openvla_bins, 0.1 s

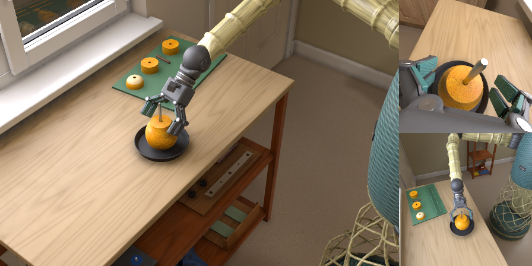R -125 -25 1664, -51 85 9, -70 -48 53, 112. Camera 1195, 0 -74 -67

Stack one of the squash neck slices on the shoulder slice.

128 121 121 128 128 128 255
